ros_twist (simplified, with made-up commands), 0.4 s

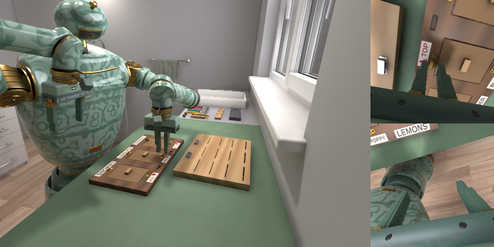R 323 -168 169, -15 -5 -99, 33 -95 0, 84. L 495 52 46, 0 0 -100, -94 -33 0, 17. Base. Camera 926 -443 377, -53 78 -34, 82 57 2

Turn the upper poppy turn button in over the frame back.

right_twist: {linear: {x: 0.000, y: 0.000, z: 0.000}, angular: {x: 0.00, y: 0.00, z: 0.00}}
right_gripper: {position: 0.084}
left_twist: {linear: {x: -0.001, y: 0.001, z: -0.035}, angular: {x: 0.00, y: 0.01, z: 0.03}}
left_gripper: {position: 0.000}
cmd_vel: {linear: {x: 0.000, y: 0.000}, angular: {z: 0.000}}
